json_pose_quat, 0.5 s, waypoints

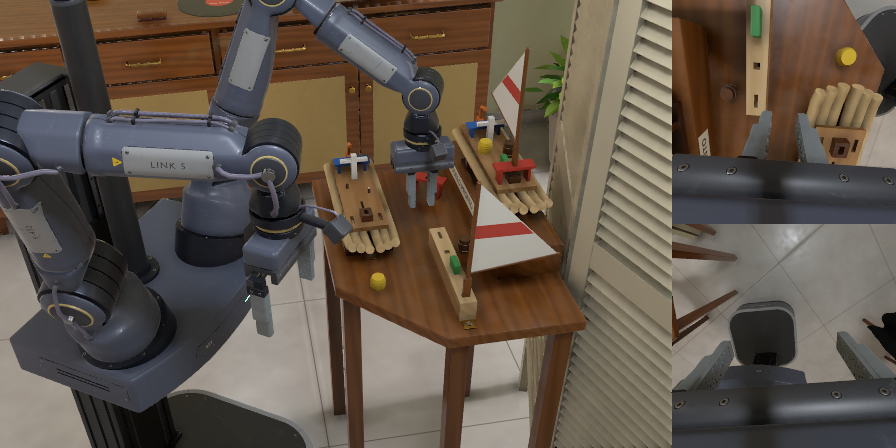R 408 -181 303, 0 0 -100, 0 -100 0, 110. L 426 319 146, 3 -6 -100, -84 -54 0, 26. Base. Camera 811 -841 990, -36 72 -59, 91 41 -4
{"right": {"position": [0.408, -0.181, 0.303], "rotation": [0.000, 1.000, 0.000, -0.001], "gripper": 0.110}, "left": {"position": [0.426, 0.319, 0.146], "rotation": [0.018, 0.878, -0.477, 0.028], "gripper": 0.026}, "base": [0.000, 0.000, 0.000]}

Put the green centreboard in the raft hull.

{"right": {"position": [0.407, -0.181, 0.303]}, "left": {"position": [0.515, 0.260, 0.104], "rotation": [0.024, 0.878, -0.477, 0.045]}}
